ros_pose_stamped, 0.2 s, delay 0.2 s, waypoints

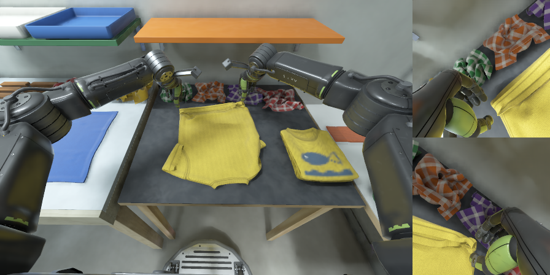R 689 -142 77, 0 1 -100, 100 -3 0, 25, tips 15 27 124, 21 67 125, 4 67 125, -13 66 122, -27 69 109. L 641 127 76, 0 1 -100, -100 -1 0, 25, tips 15 -27 124, 21 -66 125, 4 -67 125, -12 -67 121, -28 -69 109. Base. Camera 102 1 473, 66 1 -75, 2 -100 0
right_pose: {position: {x: 0.6891, y: -0.1424, z: 0.0770}, orientation: {x: -0.717, y: -0.698, z: -0.001, w: 0.004}}
right_gripper: {position: 0.0248}
right_thumb: {thumb_x: 0.0152, thumb_y: 0.0270, thumb_z: 0.1242}
right_index: {index_x: 0.0211, index_y: 0.0665, index_z: 0.1250}
right_middle: {middle_x: 0.0042, middle_y: 0.0670, middle_z: 0.1250}
right_ring: {ring_x: -0.0127, ring_y: 0.0664, ring_z: 0.1216}
right_little: {little_x: -0.0274, little_y: 0.0693, little_z: 0.1093}
left_pose: {position: {x: 0.6413, y: 0.1266, z: 0.0758}, orientation: {x: -0.710, y: 0.704, z: 0.003, w: 0.002}}
left_gripper: {position: 0.0247}
left_thumb: {thumb_x: 0.0151, thumb_y: -0.0269, thumb_z: 0.1241}
left_index: {index_x: 0.0209, index_y: -0.0664, index_z: 0.1253}
left_middle: {middle_x: 0.0036, middle_y: -0.0668, middle_z: 0.1251}
left_ring: {ring_x: -0.0124, ring_y: -0.0668, ring_z: 0.1214}
left_little: {little_x: -0.0277, little_y: -0.0690, little_z: 0.1091}
base: {forward: 0.0000, left: 0.0000, turn_left: 0.000}

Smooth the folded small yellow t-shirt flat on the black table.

right_pose: {position: {x: 0.6635, y: -0.1486, z: 0.0871}, orientation: {x: -0.720, y: -0.694, z: -0.001, w: 0.004}}
right_gripper: {position: 0.0302}
right_thumb: {thumb_x: 0.0153, thumb_y: 0.0239, thumb_z: 0.1242}
right_index: {index_x: 0.0211, index_y: 0.0695, index_z: 0.1250}
right_middle: {middle_x: 0.0042, middle_y: 0.0690, middle_z: 0.1249}
right_ring: {ring_x: -0.0126, ring_y: 0.0694, ring_z: 0.1216}
right_little: {little_x: -0.0274, little_y: 0.0723, little_z: 0.1093}
left_pose: {position: {x: 0.6081, y: 0.1258, z: 0.0845}, orientation: {x: -0.678, y: 0.735, z: 0.004, w: 0.001}}
left_gripper: {position: 0.0504}
left_thumb: {thumb_x: 0.0151, thumb_y: -0.0139, thumb_z: 0.1241}
left_index: {index_x: 0.0209, index_y: -0.0794, index_z: 0.1253}
left_middle: {middle_x: 0.0036, middle_y: -0.0798, middle_z: 0.1251}
left_ring: {ring_x: -0.0124, ring_y: -0.0802, ring_z: 0.1214}
left_little: {little_x: -0.0267, little_y: -0.0800, little_z: 0.1091}
base: {forward: 0.0001, left: 0.0000, turn_left: 0.000}
